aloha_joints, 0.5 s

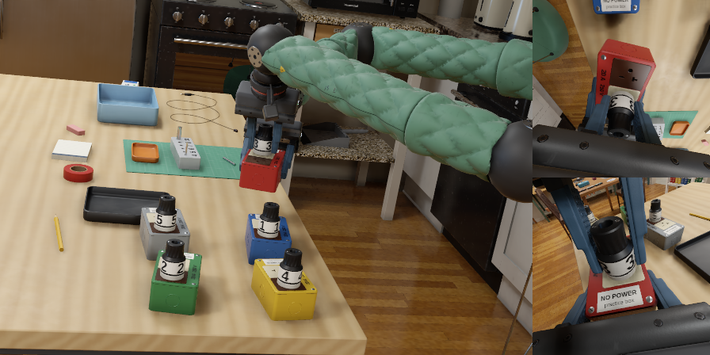R joints 83 55 -91 108 -73 27 -26, 826 -125 905, 37 79 -49, 90 -43 -1, 70. L joints 91 18 -85 81 106 -83 -53, 835 -121 955, -15 -31 -94, 90 -44 0, 35. Torso joints 551. Camera 1357 1364 1442, -32 -89 -33, -95 29 14
[1.586, 0.315, -1.480, 1.415, 1.844, -1.442, -0.931, 0.32, 1.457, 0.954, -1.587, 1.879, -1.270, 0.466, -0.459, 0.64, 0.551]

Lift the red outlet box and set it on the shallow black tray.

[1.576, 0.321, -1.495, 1.433, 1.825, -1.410, -0.922, 0.23, 1.428, 0.963, -1.551, 1.887, -1.237, 0.429, -0.506, 0.54, 0.553]
